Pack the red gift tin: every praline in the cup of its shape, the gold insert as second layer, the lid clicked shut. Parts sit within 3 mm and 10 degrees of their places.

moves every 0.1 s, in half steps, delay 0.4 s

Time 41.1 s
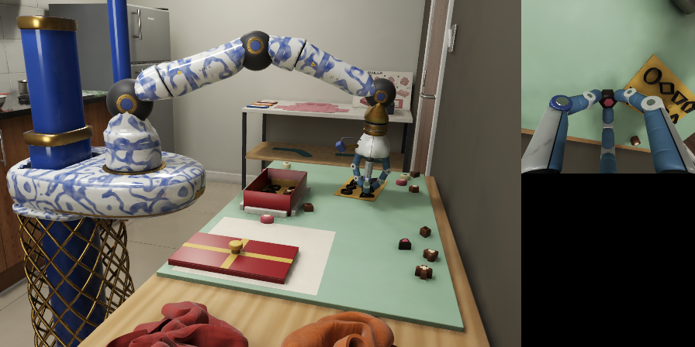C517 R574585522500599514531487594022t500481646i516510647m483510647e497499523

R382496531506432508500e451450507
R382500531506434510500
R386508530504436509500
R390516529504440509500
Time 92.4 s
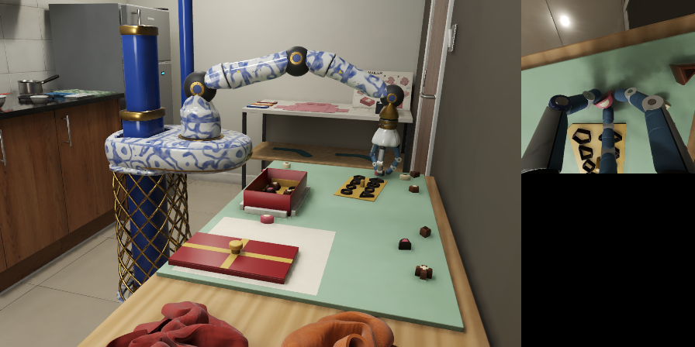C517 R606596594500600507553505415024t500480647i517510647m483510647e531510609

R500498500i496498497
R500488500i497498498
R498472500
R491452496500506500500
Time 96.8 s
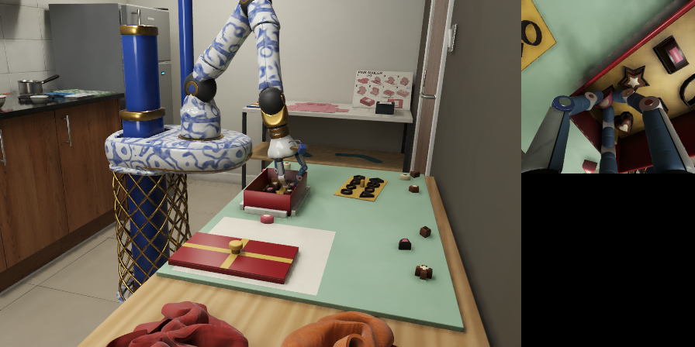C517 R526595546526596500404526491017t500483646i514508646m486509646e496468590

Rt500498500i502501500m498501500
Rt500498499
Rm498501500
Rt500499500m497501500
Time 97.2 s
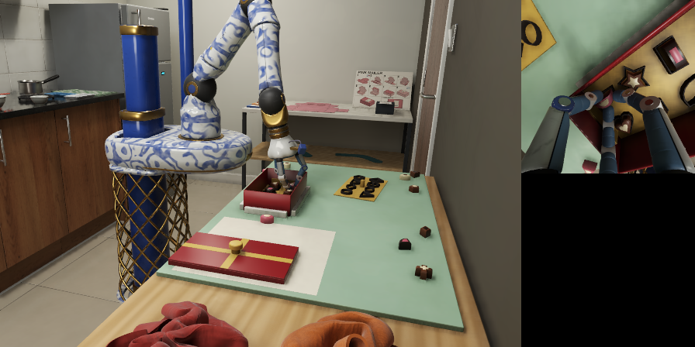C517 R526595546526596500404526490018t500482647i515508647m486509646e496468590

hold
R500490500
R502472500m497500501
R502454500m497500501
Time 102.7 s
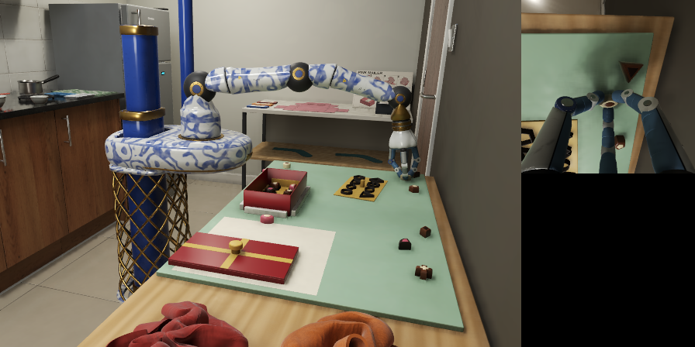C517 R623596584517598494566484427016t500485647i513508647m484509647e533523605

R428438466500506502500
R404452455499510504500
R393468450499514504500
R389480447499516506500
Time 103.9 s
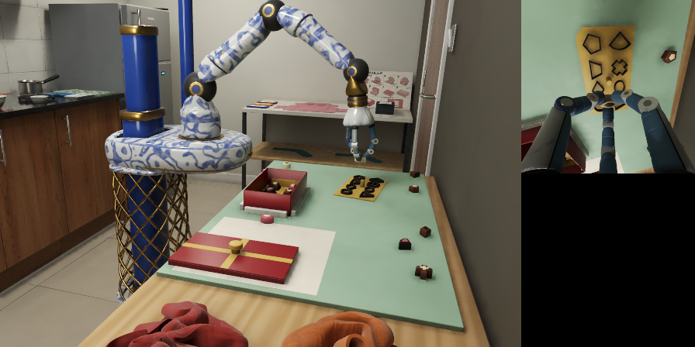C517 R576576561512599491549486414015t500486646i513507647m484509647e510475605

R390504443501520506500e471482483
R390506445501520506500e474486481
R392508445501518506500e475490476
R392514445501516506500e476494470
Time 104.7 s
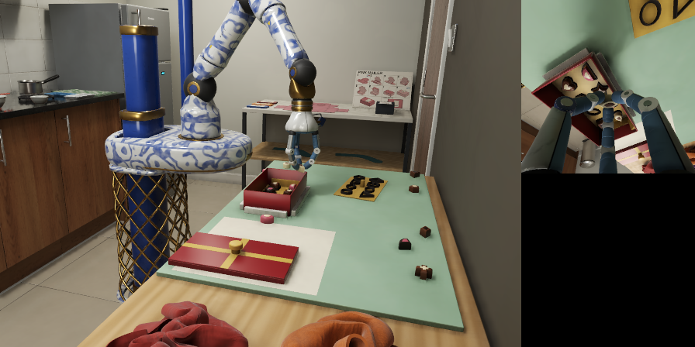C517 R528578536502599489524489404015t500486646i512508647m484509647e494464597

R474550488
R492538498
R498526500
R500514500
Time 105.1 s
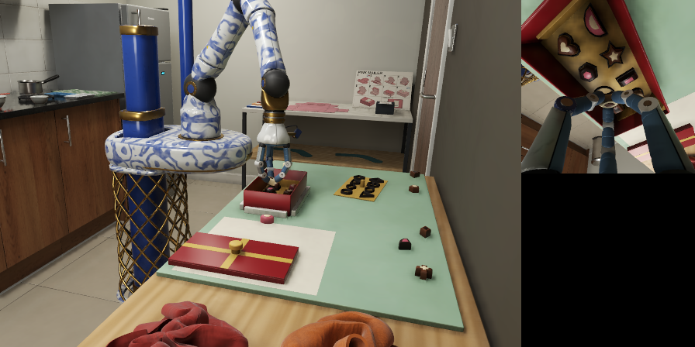C517 R509586527499600490516491402015t500486646i512508647m484509647e491465588

hold
hold
R500500500
hold
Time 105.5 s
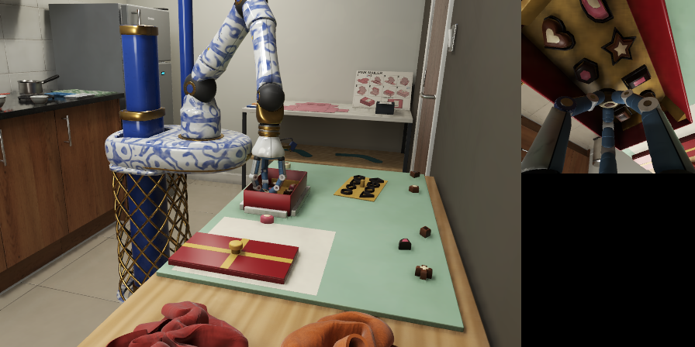C517 R507593526499599490516490402015t500486646i512508647m484509647e493468583

hold
R500500502
R500502502
R501506502
R500506500
R500506500
R500504500
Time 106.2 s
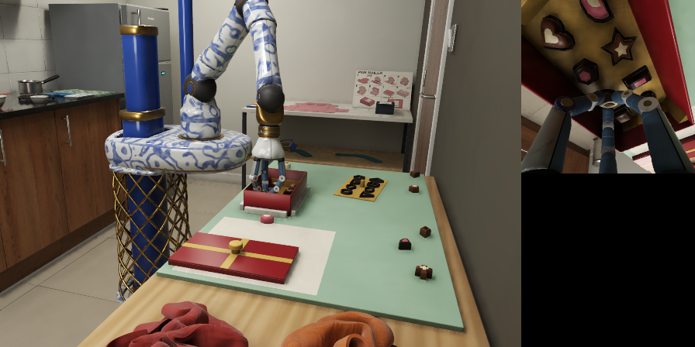C517 R507594526499599490516490402015t500486646i512508647m484509647e494469582

hold
hold
Rt500501499i499500499m503498498
Rt500501500m501499500
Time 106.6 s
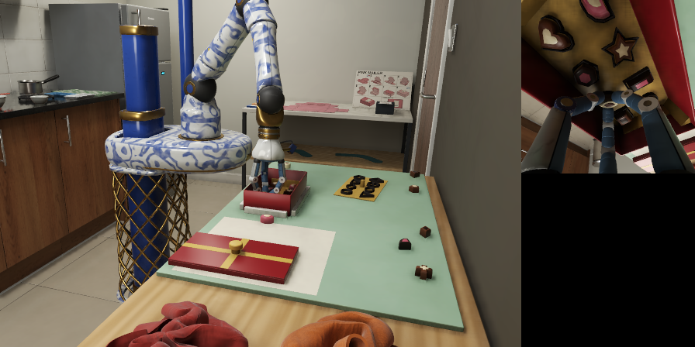C517 R507595526499599490516490402015t500486646i512508647m484509647e494469582

R500500500t500499500i501500500m499500500
Rt500499500i501501500m499501500
Rt500498500i502501500m498501500
Rt500497500i502502500m498501500
Rt500498500i502501500
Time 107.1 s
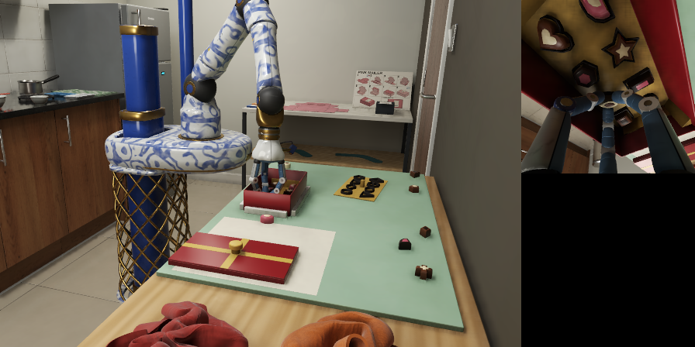C517 R507595526499599490516490402016t500485646i513508646m484509647e494469582

hold
hold
R500494502m499501500
R500488502
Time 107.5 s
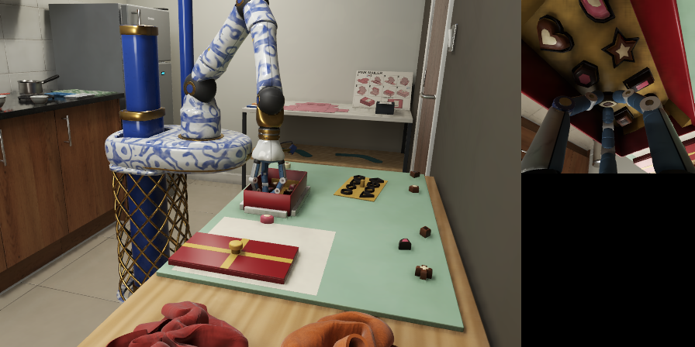C517 R507595526499599490516490402020t500483646i514509646m482510647e494470582

R500482500t500499500
R500480500i501501500m501499500
R500480500m502498500
R498482500t500499500i501500500
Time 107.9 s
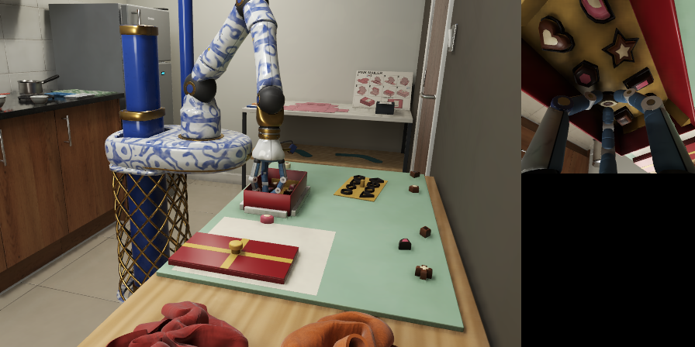C517 R507594526499599490516490402022t500482646i516509646m481511647e494469582

R500482500
R500480500500498500500
R500480500502484500500
R500482500503468503500
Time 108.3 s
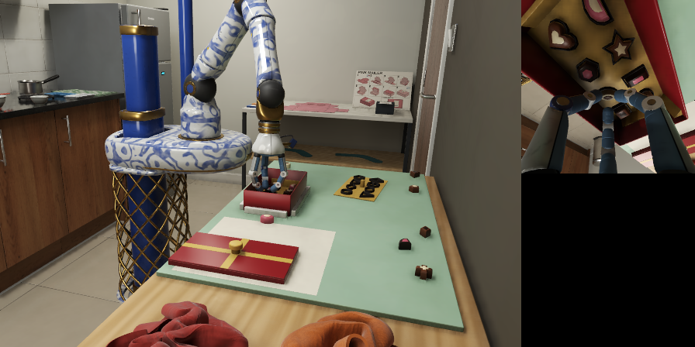C517 R507590526499599490516490402023t500481646i516510646m482510647e493467584

R500482498505452503500
R500482500507440504500
R500482498510434502500
R500480500508432502500
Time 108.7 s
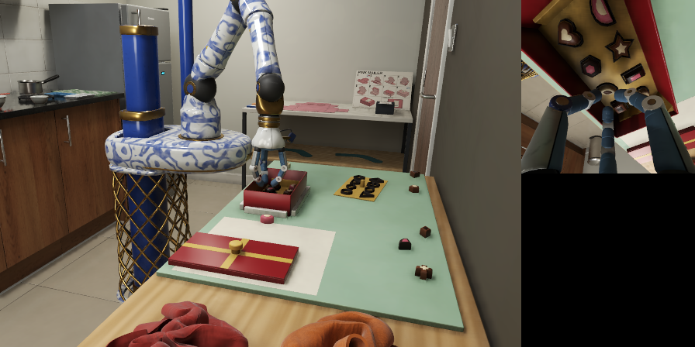C517 R507586526499600490524491403022t500481646i517510646m483509647e490465586

R500482500508432502500
R500486500508436502500
R500496498506450499500
R500508500502466499500
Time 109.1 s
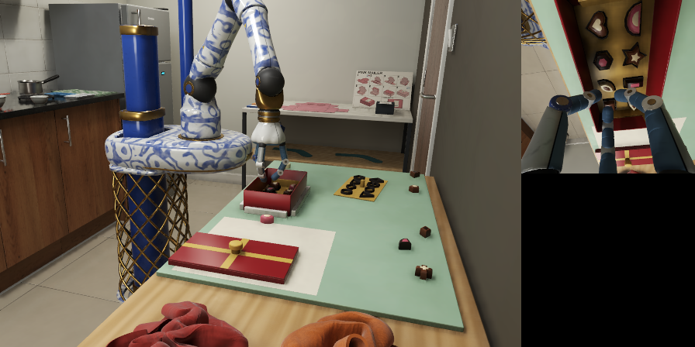C517 R507582526500600495564496423022t500481646i517509646m483509647e485463583

hold
R500504500500496500500
hold
hold
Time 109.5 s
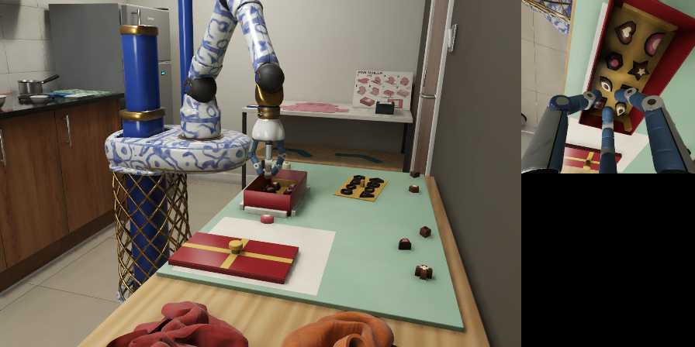C517 R507580526500600499588499453022t500481646i517509646m483509647e481463581

R507488504500498500500i499500500m501499500
R519476509500494500500t500501500m501500500
R548476522500488500500
R578482533500480500500
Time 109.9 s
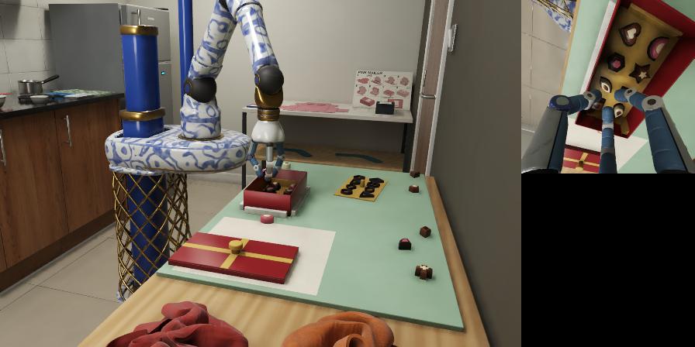C517 R507581526501600499592499460022t500481646i517509646m483509647e481463580

R599490542500468500500
R606494546500460500500
R608498546500458500500
R610502547500458500500
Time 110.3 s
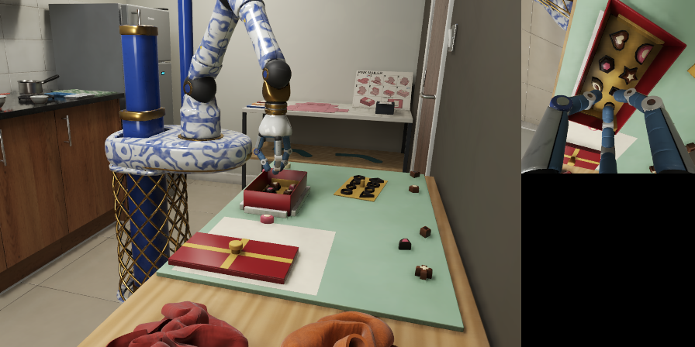C517 R514577530501600499594499466021t500481646i516509646m484509647e481462582

R610502547500456498500
R608504546500456498500
R608506546500456498500
R608510546500456498500
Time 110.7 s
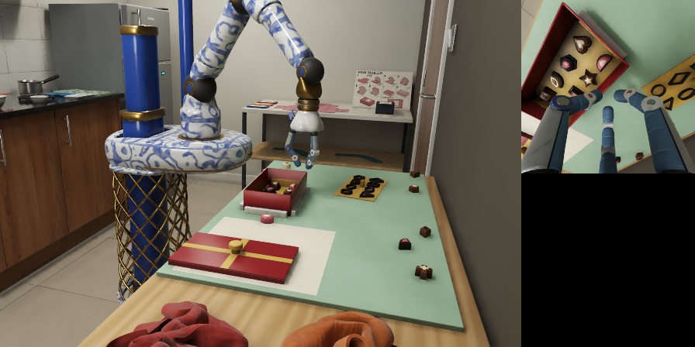C517 R537576539500600499600500494021t500482646i516509646m484509647e489465585

R606516546500458498500
R599524542500460498500
R578534535500468498500
R552542523500476498500
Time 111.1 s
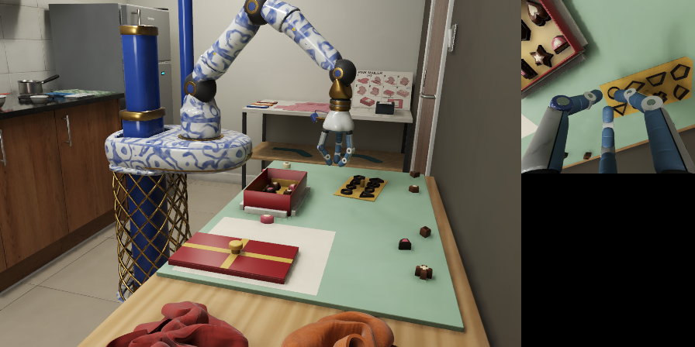C517 R561577550500600500596500527021t500482646i516509646m484509647e500472586

R526538510500486498500
R510530502499494498500
R500514500
R498504500
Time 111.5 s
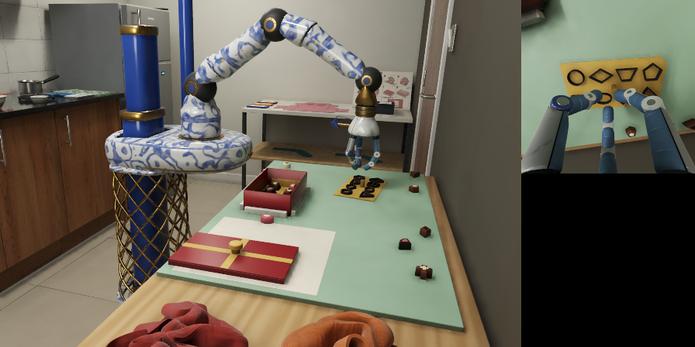C517 R580583558500600500586500552021t500482646i516509646m484509647e512483586

R498500500500500500500
hold
R500500500
R500504500
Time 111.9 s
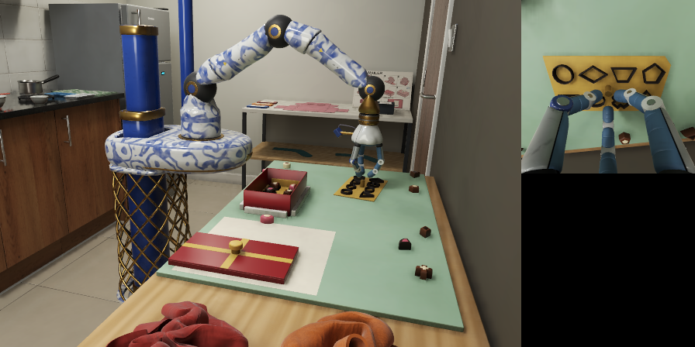C517 R582588559501600500583500556021t500482646i516509646m484509647e515488586

R500512500
R500520500e509510504
R500524500
R500522502
R498520500
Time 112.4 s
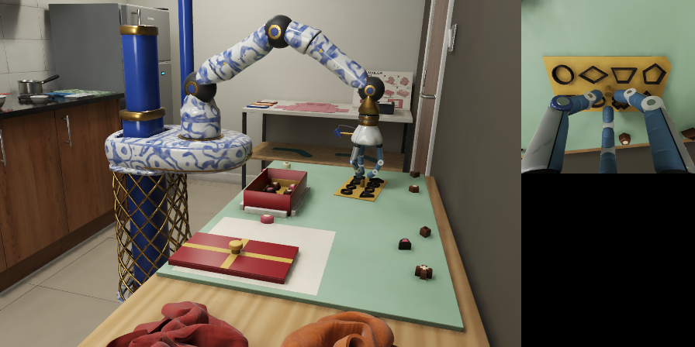C517 R582589559501600500583500556021t500482646i516509646m484509647e515488586

R500512500
hold
hold
hold
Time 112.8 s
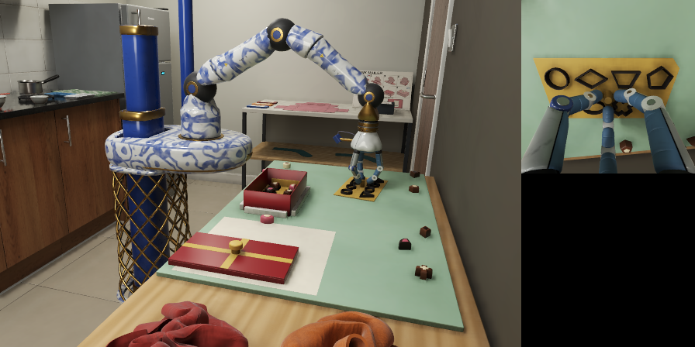C517 R582594559501600500583500556021t500482646i516509646m484509647e517490586

Rt500505500i496497500m505497500
hold
Rt500505500i496497500m505497500
Rt500505500i496497500m505497500
Rt500505500i496498500m505497500
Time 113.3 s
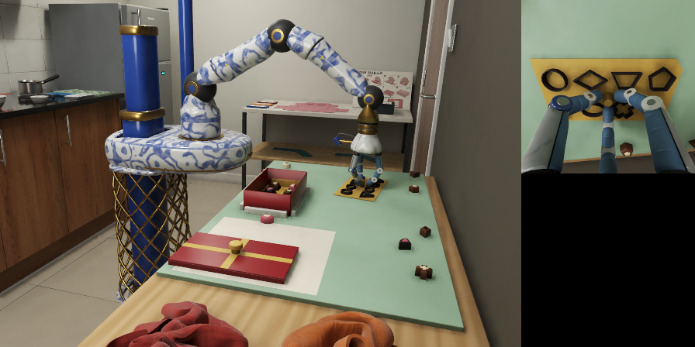C517 R582595559501600500583500556021t500482646i516509646m484509647e517491586

Rt500501499i497499499m503498498
Rt500505497i492496495m508495495
Rt500509494i487493491m513492491
R500494500t500511494i486492491m514492491
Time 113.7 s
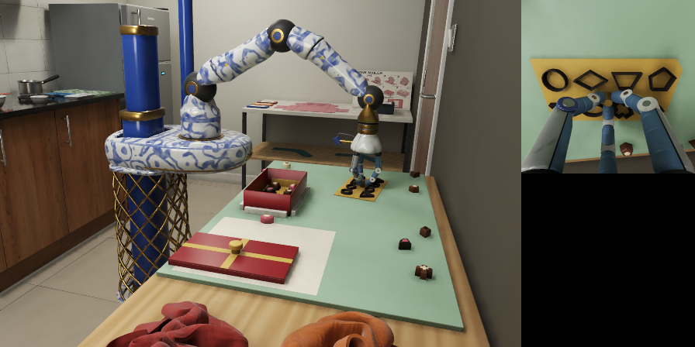C517 R582595559501600500583500556010t500487647i512507647m489507648e517491586

R500482500i487493492
R500468500500502500500
R498458500500504500500
R495454497500506500500
R491452496500512500500
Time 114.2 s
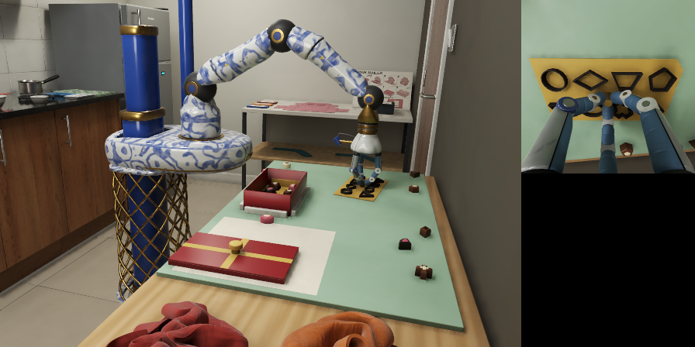C517 R582595559501600500583500556007t500488646i510506646m490506647e517491586

R483454492500520500500
R476460490500526500500
R470466489502534500500
R466470488502540500500
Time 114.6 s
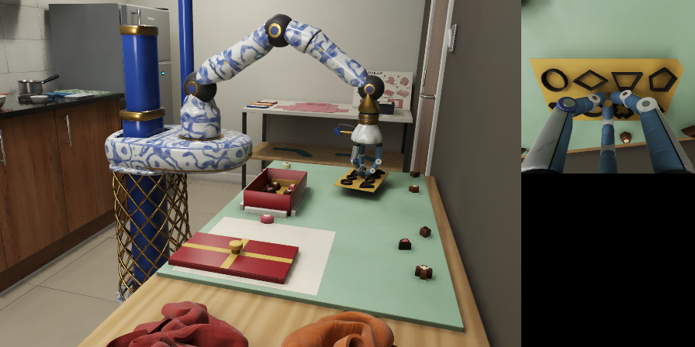C517 R581587559501600500584500554007t500488646i510506646m490505646e515487587

R462476485500546502500
R459480484500552502500
R457484484500556500500i488492493
R457486484500558500500
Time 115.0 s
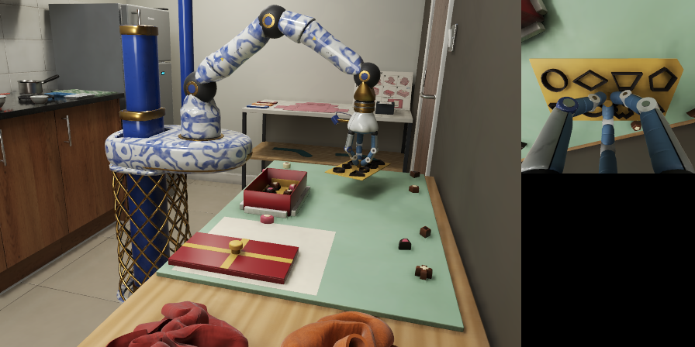C517 R577578557501600500593499536007t500488646i510506646m490506646e510480588

R455488483500558502500
R455490483500558502500
R455490483500560500500
R456490485500560500500
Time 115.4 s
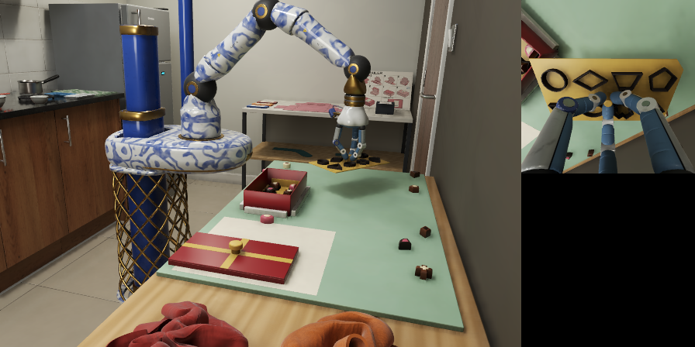C517 R568574554501600500600499499007t500488646i511506646m490506646e505474590

R456492485502558500500
R455494483500558500500
R453494481500558502500
R455494483500558502500
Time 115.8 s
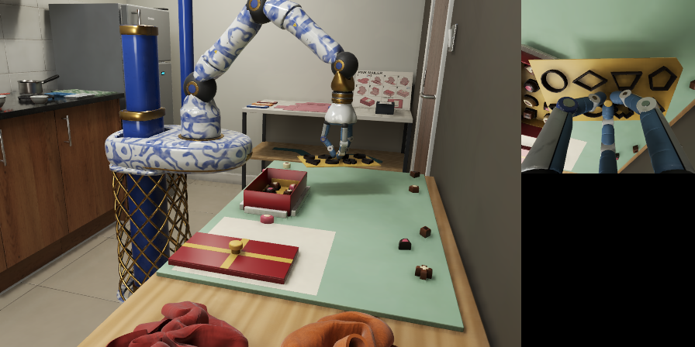C517 R558572550501600500590499456007t500488646i511506646m490506646e501470592

R457494484500560500500
R455494483500560500500
R455496483500558500500
R455498483500558502500
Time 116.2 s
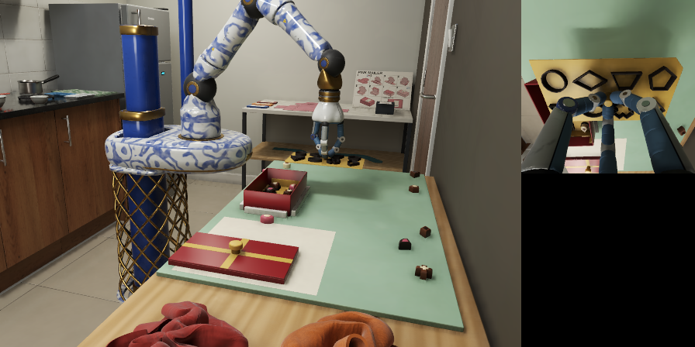C517 R549570546501600500563499422007t500488646i511506646m490506646e497466594

R455496483500558502500
R455496483500558500500
R455496483500558500500
R454498485500558502500
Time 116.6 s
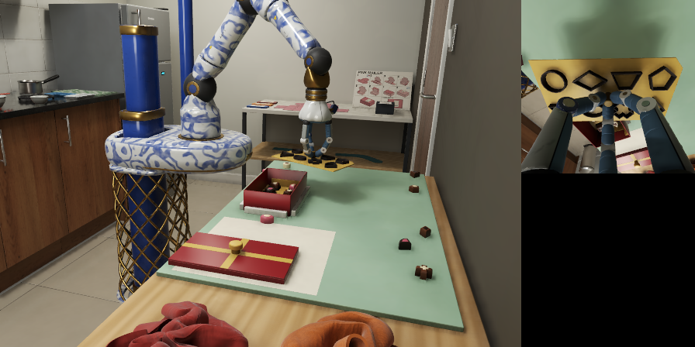C517 R539570543501600500523499403007t500488646i511506646m490506646e494464595

R457498484500556502500
R455500483500550500500
R455500483500544500500
R455500483500538500500
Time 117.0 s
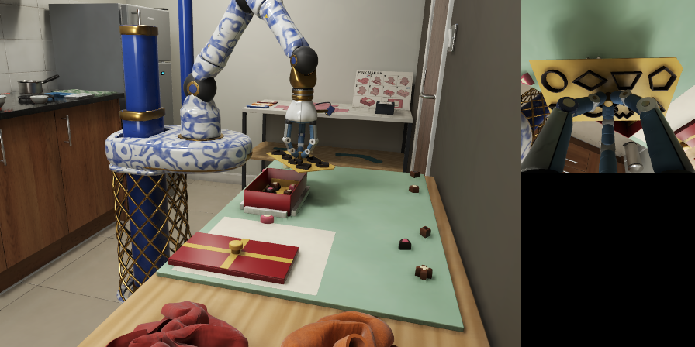C517 R529569539501600500480500402007t500488646i511506646m490506646e491462596

R457504484500532500500
R457508484500524502500
R462512487500518502500
R473516492500512500500
